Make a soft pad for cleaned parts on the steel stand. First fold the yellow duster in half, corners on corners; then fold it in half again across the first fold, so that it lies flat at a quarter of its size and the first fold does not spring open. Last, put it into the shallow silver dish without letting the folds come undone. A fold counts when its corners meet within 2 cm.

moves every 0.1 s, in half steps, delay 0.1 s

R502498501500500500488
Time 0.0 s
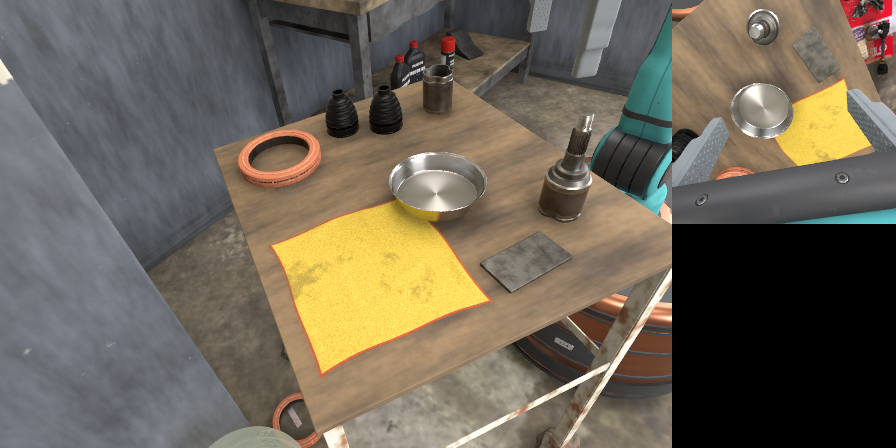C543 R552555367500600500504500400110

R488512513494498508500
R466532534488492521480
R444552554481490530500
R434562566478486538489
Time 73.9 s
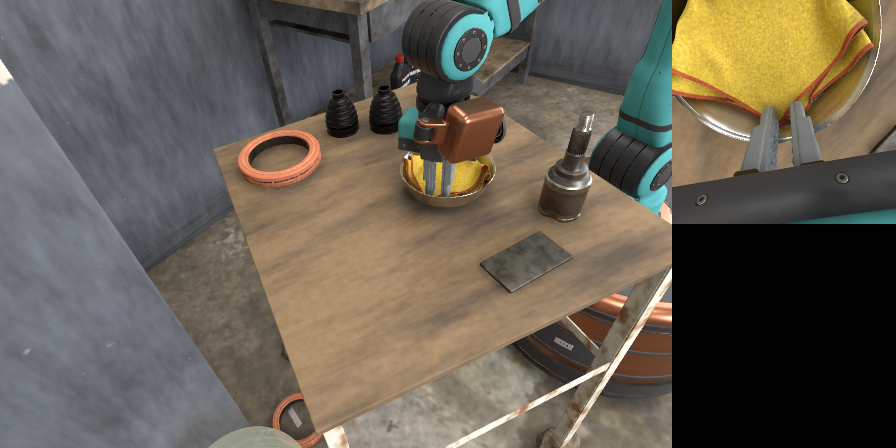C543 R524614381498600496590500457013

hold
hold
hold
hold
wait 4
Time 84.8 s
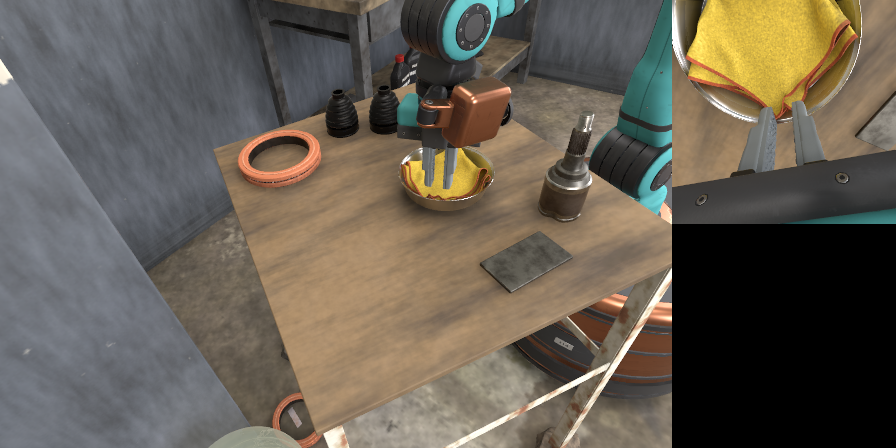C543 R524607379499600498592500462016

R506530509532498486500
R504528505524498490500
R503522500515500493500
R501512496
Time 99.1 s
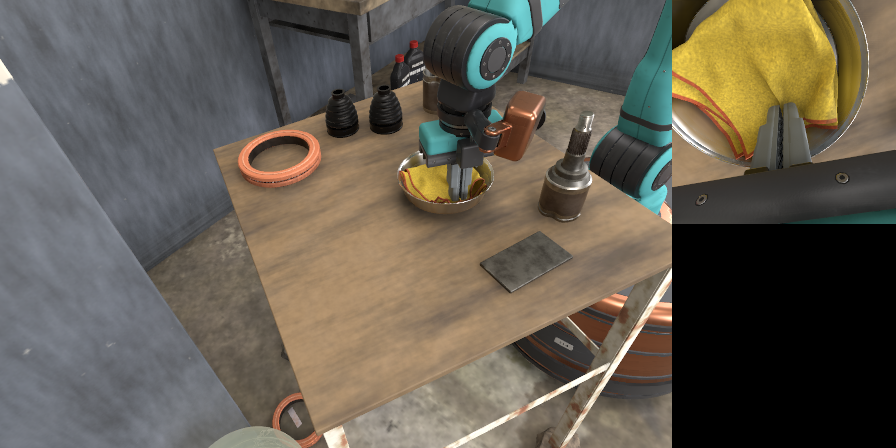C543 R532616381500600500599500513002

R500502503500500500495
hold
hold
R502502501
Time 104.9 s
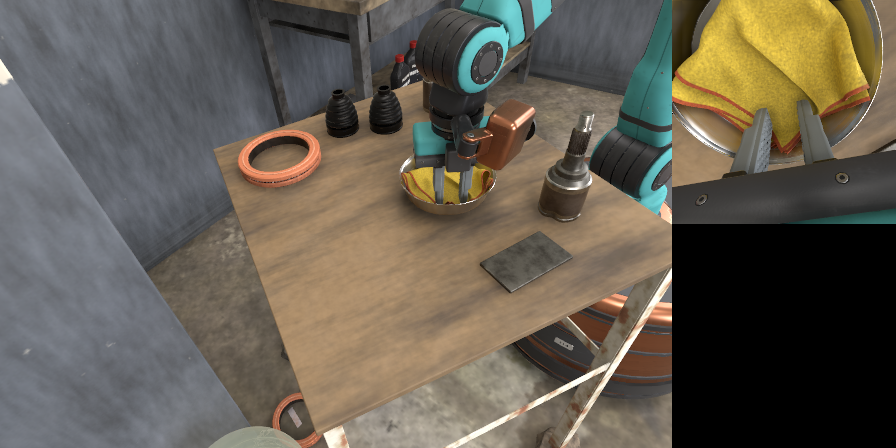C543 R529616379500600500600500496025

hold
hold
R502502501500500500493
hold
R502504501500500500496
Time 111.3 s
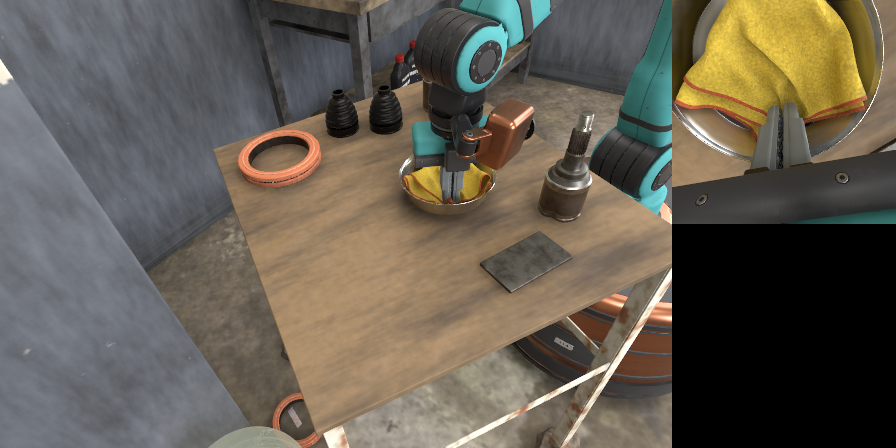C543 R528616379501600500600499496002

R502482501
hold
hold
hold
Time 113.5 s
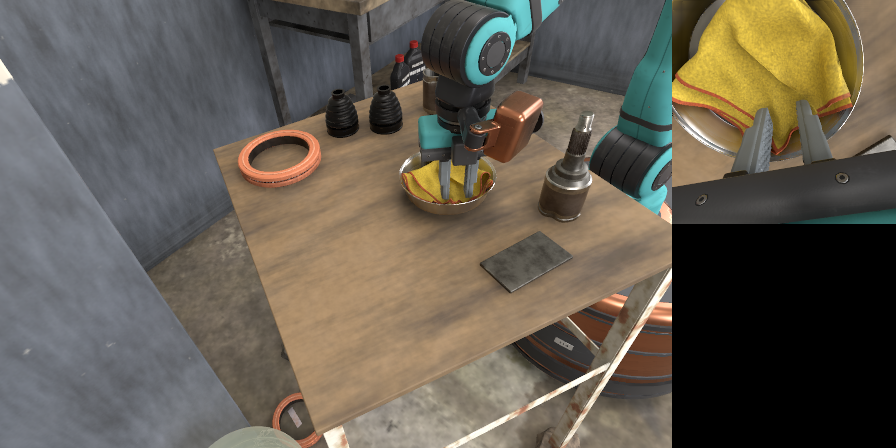C543 R531614380500600500600500496024

R486464502500472500500
R483474503500464500500
R480484503500460500500
R479490502500460500500
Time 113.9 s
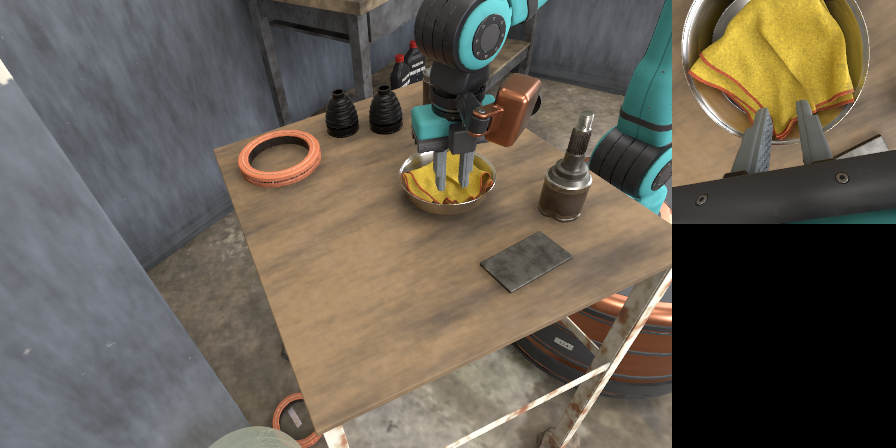C543 R528609380500600500599500511024

R486494502500470500500
hold
R499496502
hold
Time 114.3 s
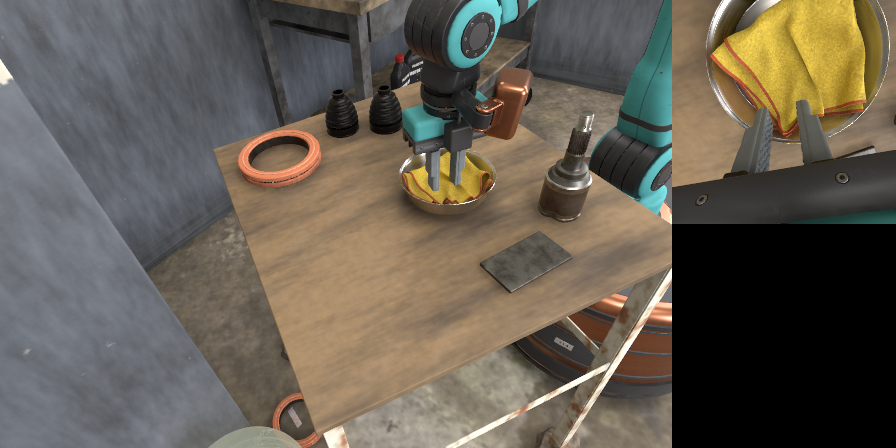C543 R526608380501600500597499526024

hold
hold
R498506503501484496497
R495516507503472492500
R493528507504466491500
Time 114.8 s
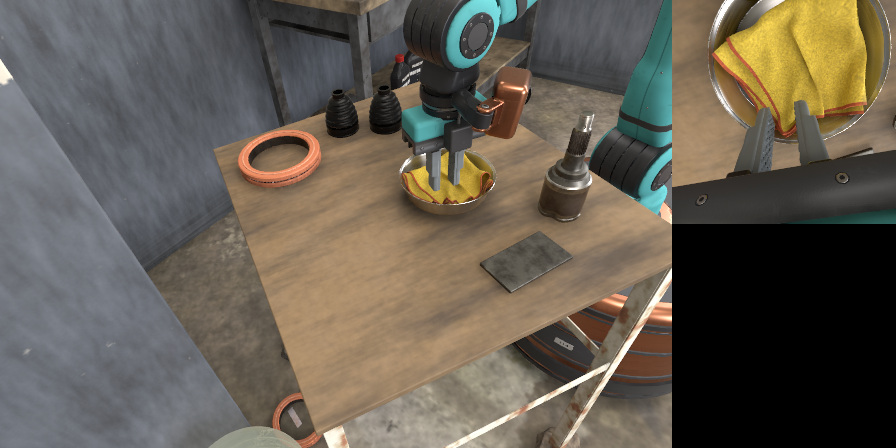C543 R526609380501600500595499530021

R494532508503472492500
R497536505502482494500
R498536503
R500526503
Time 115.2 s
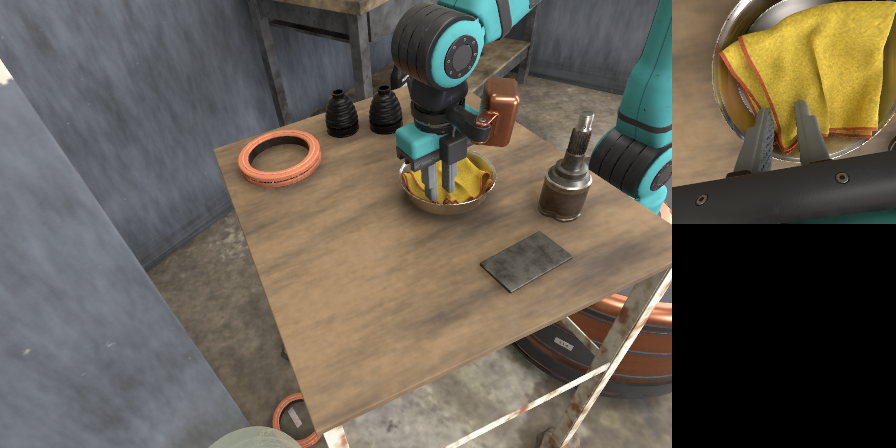C543 R524614381506600502590494543021

R500514503500498500500
hold
hold
hold
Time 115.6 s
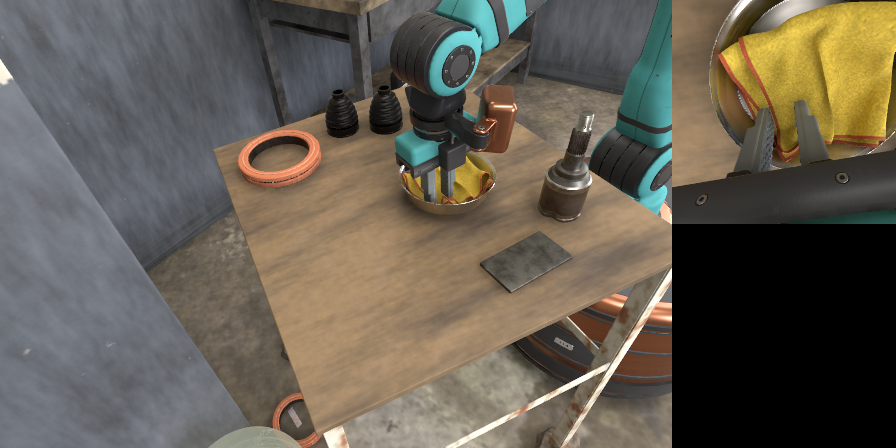C543 R524616381506600502589494545021

R500506503500500503500
R500506503498500506497
hold
R503506502
hold
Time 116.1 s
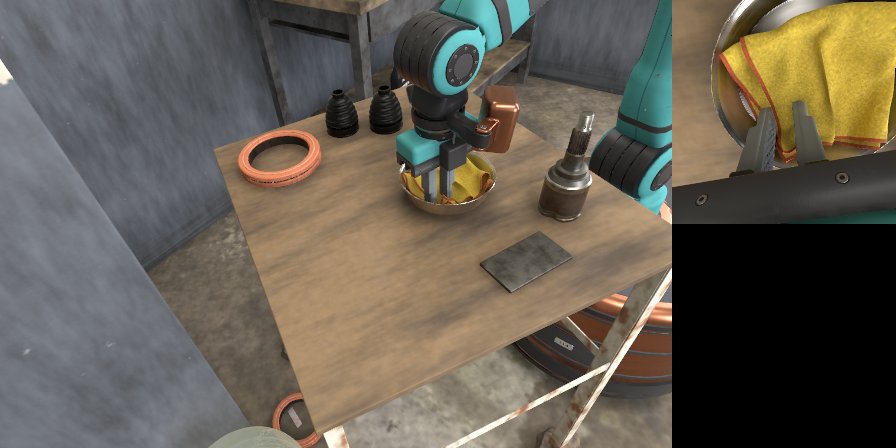C543 R524616381503600501589497545018

hold
hold
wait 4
R503504502500502500496
hold
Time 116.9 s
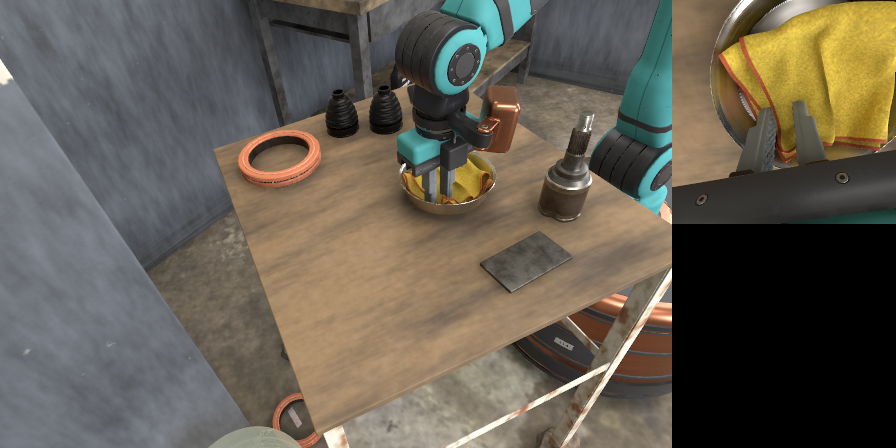C543 R524616381503600501589497545018

R503504502501500498496
hold
R502504501501500498497
R503504502501500498500
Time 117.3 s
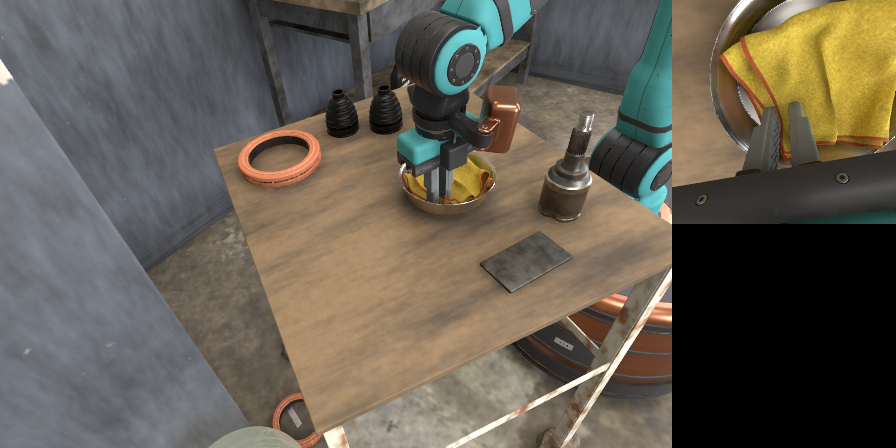C543 R524616381503600501589497545006

R503504502501500498497
R503504502501500496500
hold
hold
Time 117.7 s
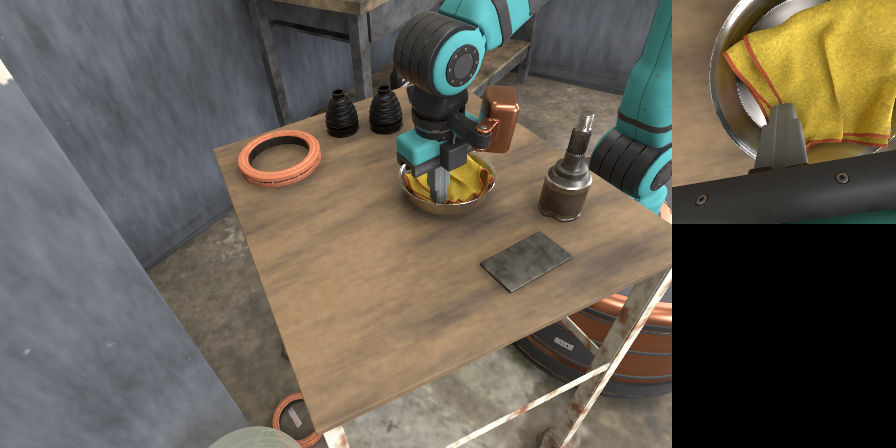C543 R524616381504600502589496545000

hold
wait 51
R502488504500506503500
R502474504498512506500
R502468504498522506500
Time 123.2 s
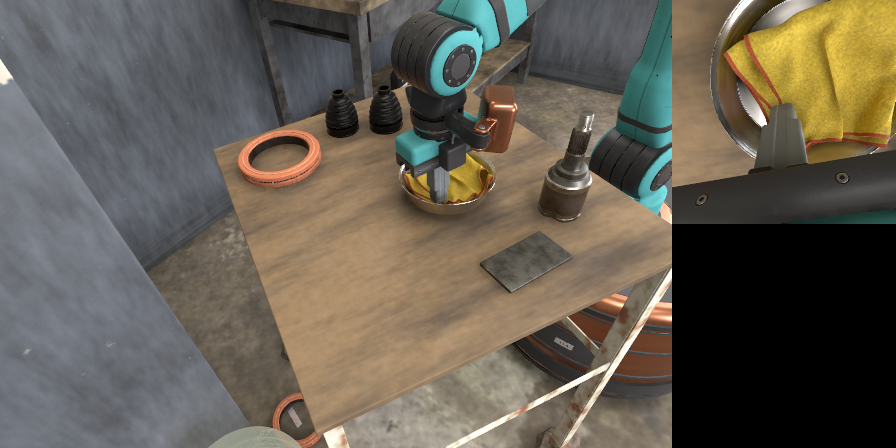C543 R524616381505600502589495544000

R500468503498530506507
R498478503499538504500
R498486503499544502500
R499490502499548502500
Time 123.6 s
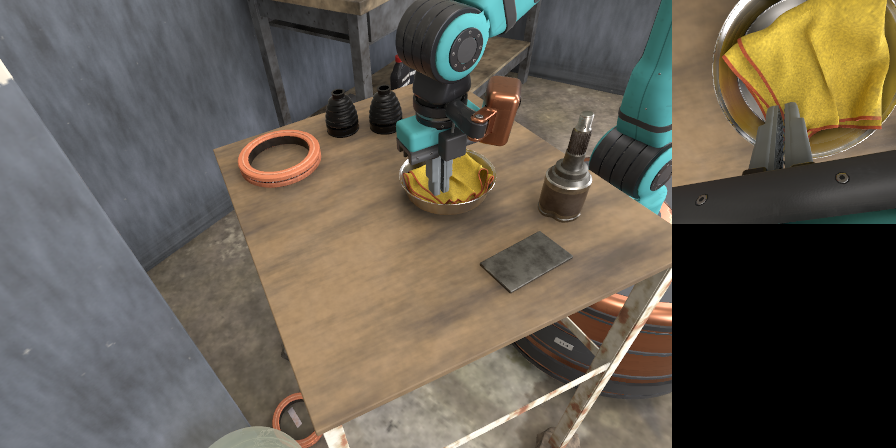C543 R524612381502600501595498531004

R499492502500548500504
R499492502500548500500
R499494502500550500503
R499494502499550502500
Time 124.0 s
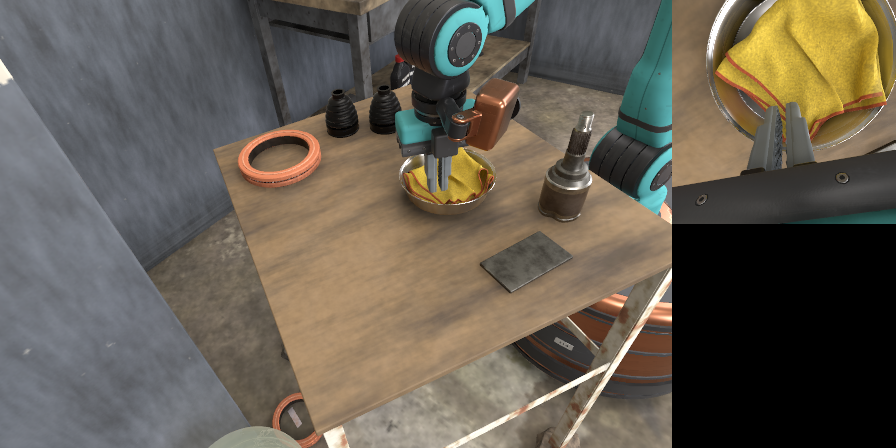C543 R524611381502600500600498505006

R499494502500550503500
R499492502500550503500
R499492502500548500504
R499494502500548500500
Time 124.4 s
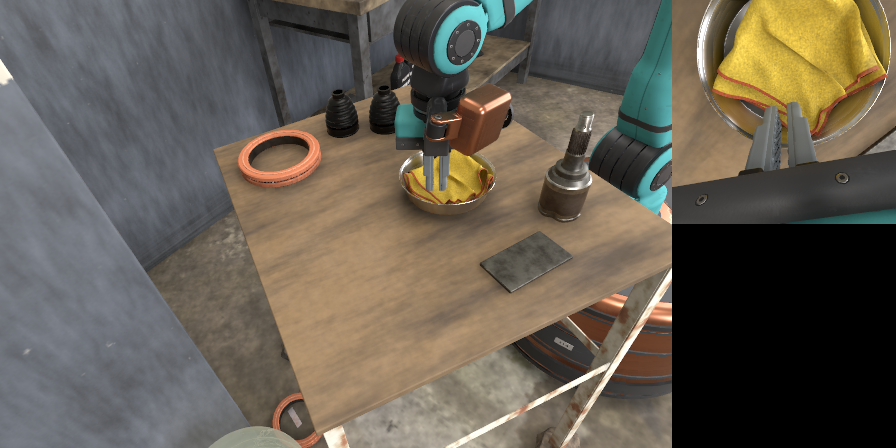C543 R523610382501600500598499478008

R499494502499548502500
R499494502499550502500
R500494503499550502504
R499494502500550500500
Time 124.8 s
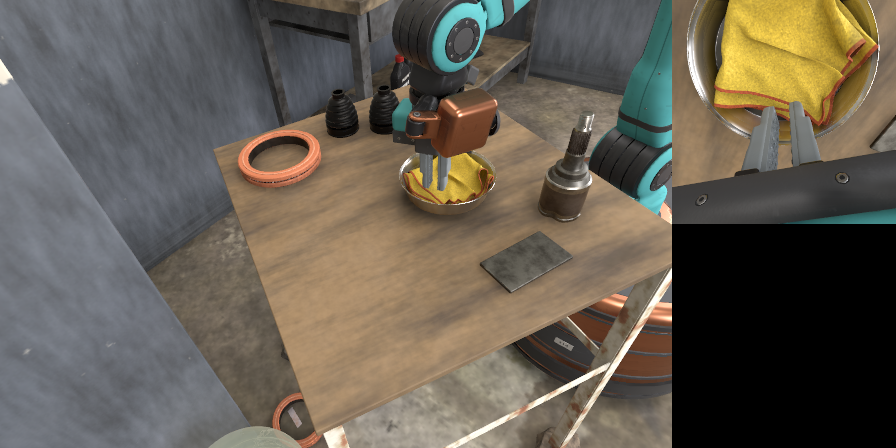C543 R523610382501600500588499453012

R499494502502550501500
R499494502502548501500
R499494502500546503500
R500494503499534502500
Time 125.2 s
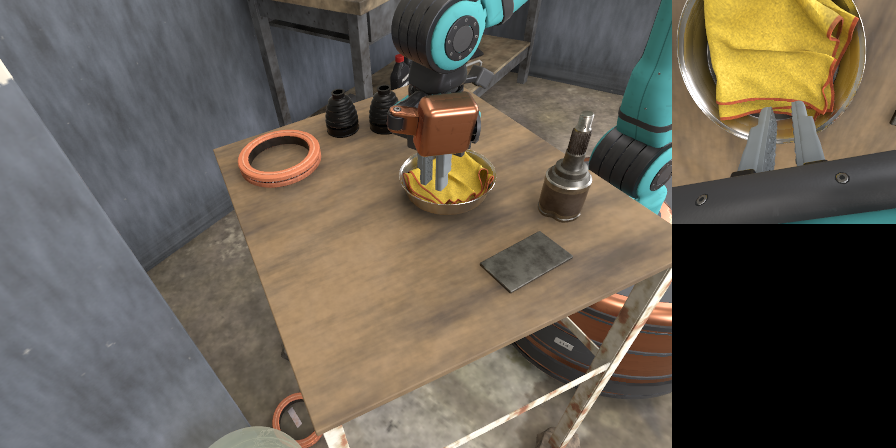C543 R522609382501600500572500431016

R502496501499520502503
R502496501500508500500
hold
hold
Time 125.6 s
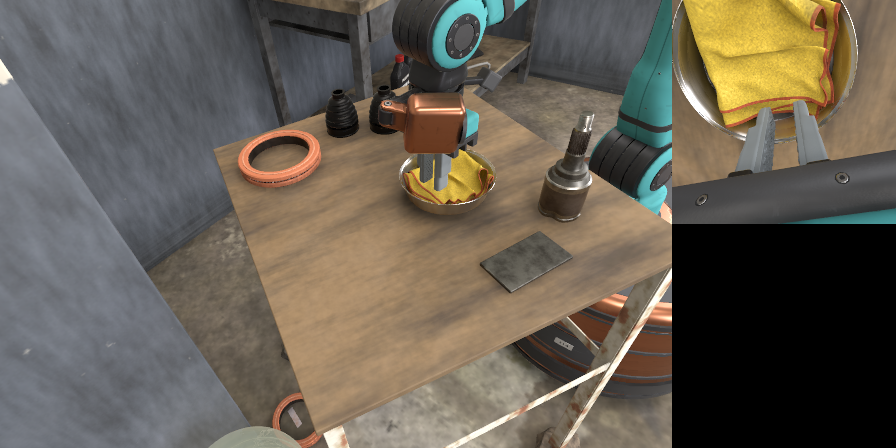C543 R522609382500600500561500421019

hold
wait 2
R492510504497508505500
R484522506494516508500
R482530504494516508500
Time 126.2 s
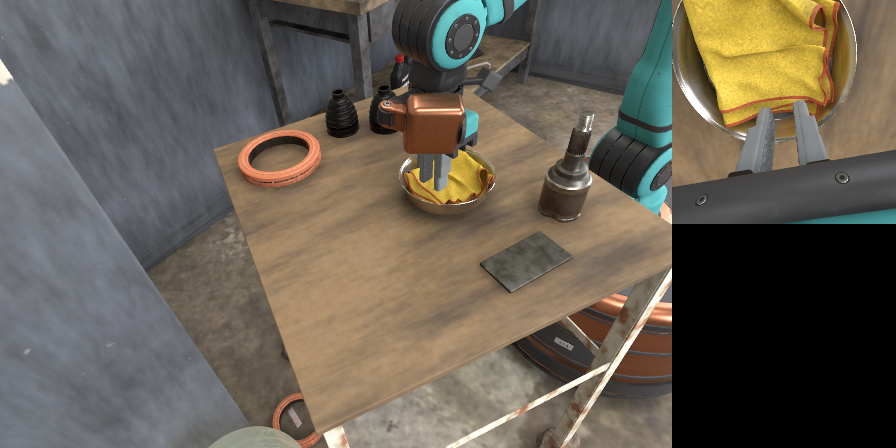C543 R522609382500600500560500420019

R486532502495512507500
R493530503
R498528503
R500520503
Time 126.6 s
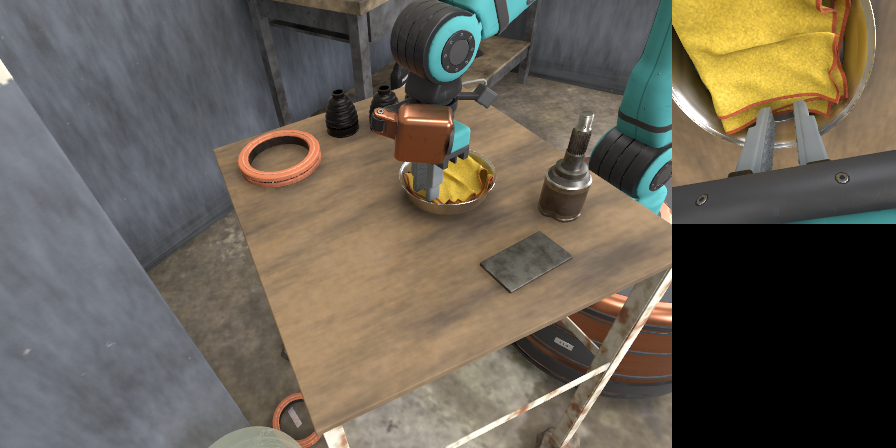C543 R519614382496600497554500416019

hold
hold
hold
R502504501500500500493
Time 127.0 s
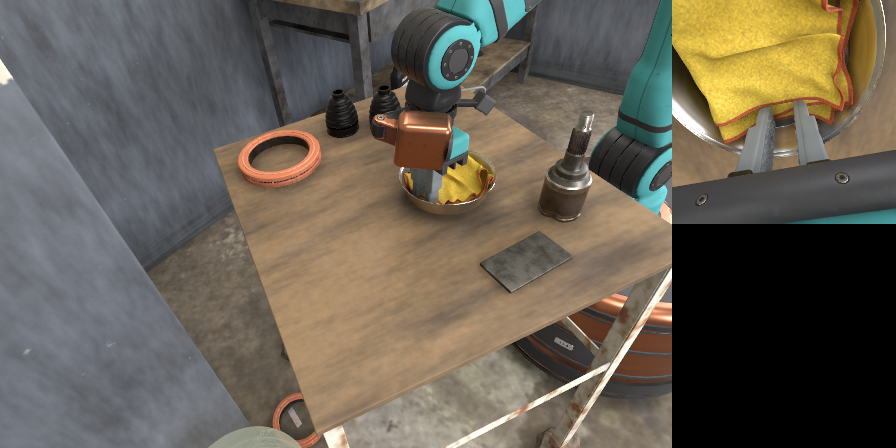C543 R519616382496600497554500416019

hold
hold
hold
R500504503500500500496
hold
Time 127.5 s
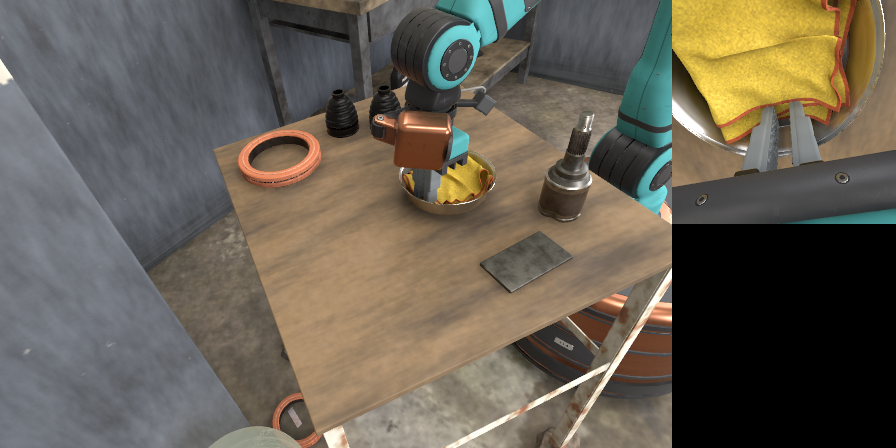C543 R519616382496600497554499416007

R500504503502500501497
hold
R500502503502500501508
hold
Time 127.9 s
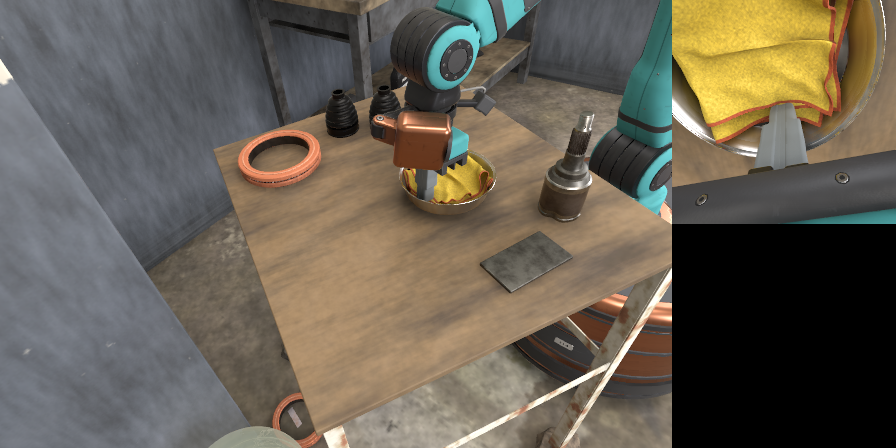C543 R519616382496600497554500416000

hold
R503504502
R503504502500500500495
hold
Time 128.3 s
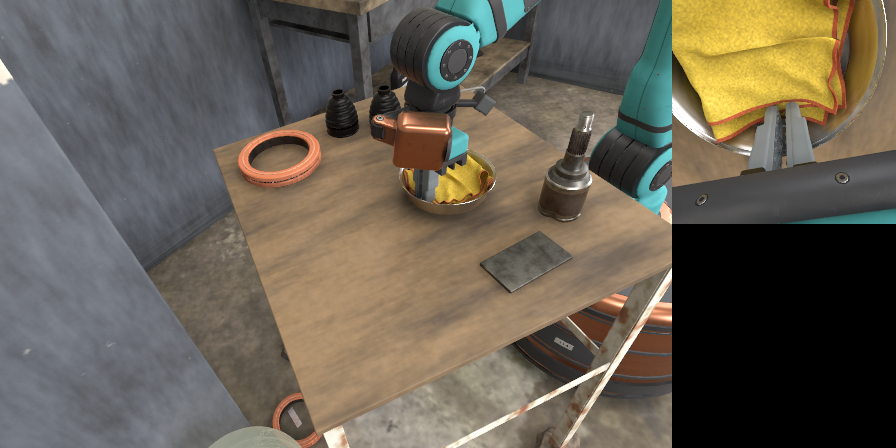C543 R519616382496600497554500416005

hold
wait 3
R507488505501508498500
R510476507502516497500
R513474509502530497500
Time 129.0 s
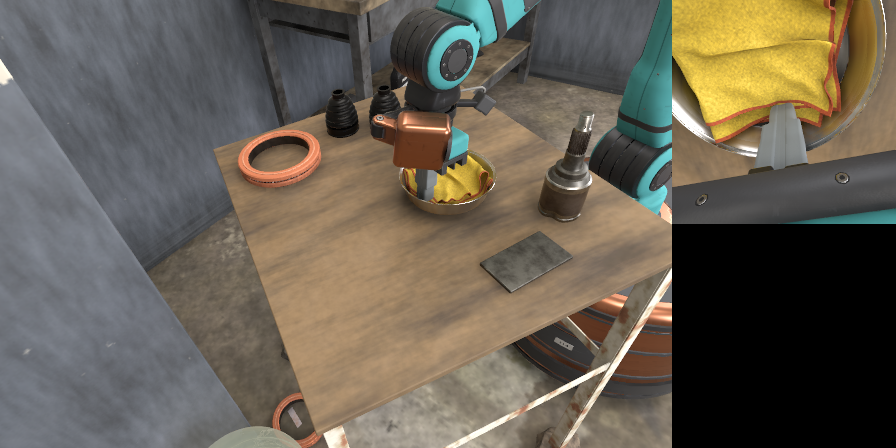C543 R519616382496600497553500415000

R516478512502540497500
R518488513501548496500
R520494514500550497500
R518496516500552497500
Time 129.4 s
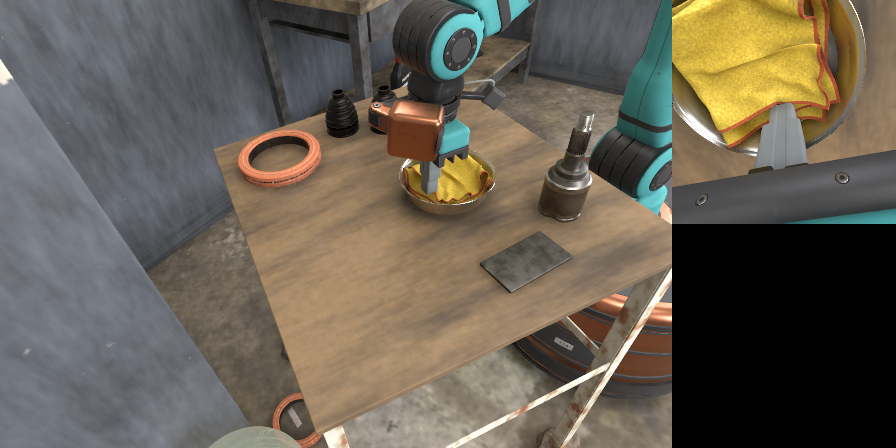C543 R521613384498600499536500407000

R518498516501550498500
R518504513502544497500
R515510510501536498500
R511516508501524498500
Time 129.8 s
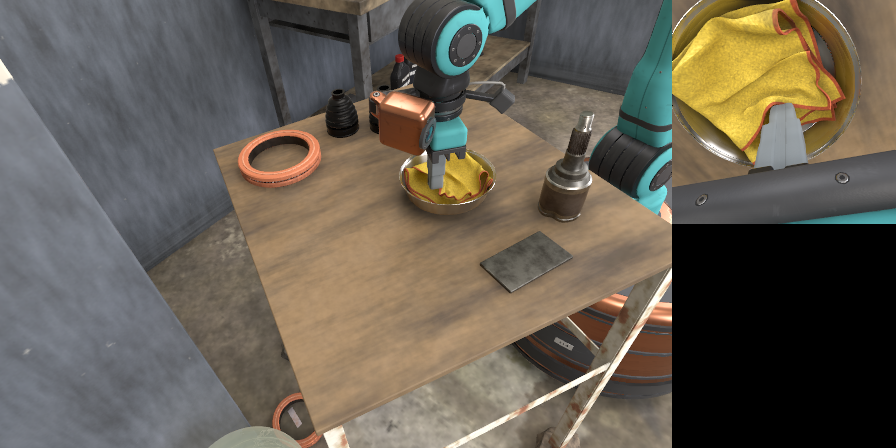C543 R524613386499600500507500400000

R507520505
R504516501
R503508495
R504502488
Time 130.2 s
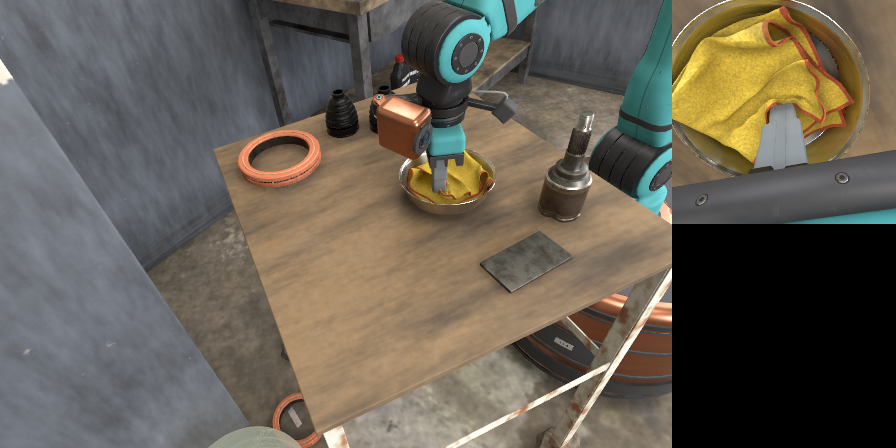C543 R525616386500600500499500400000

R504502481
R505502476
R504502473
R506502475
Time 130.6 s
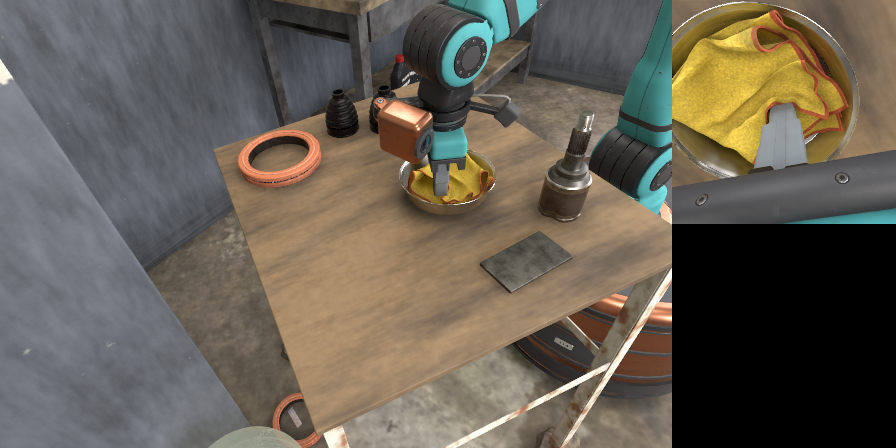C543 R525616384500600500499500400000

R505502476
hold
hold
hold
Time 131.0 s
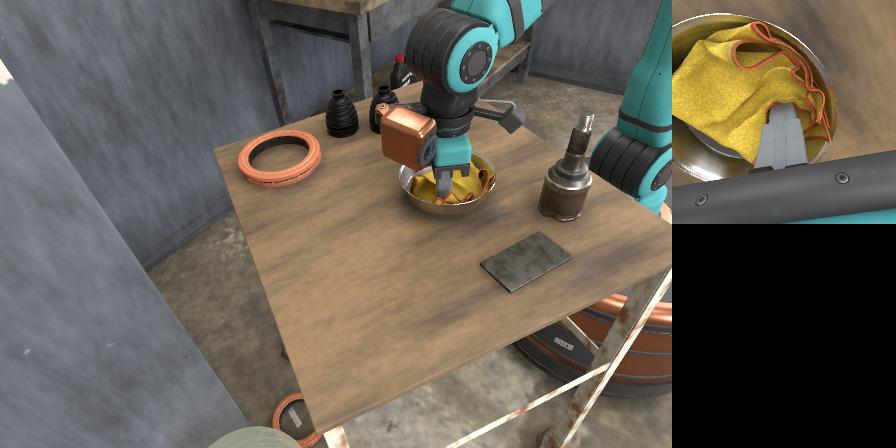C543 R526616380500600500499500400000

hold
R503498500
R502490501
R499476502
R498460503
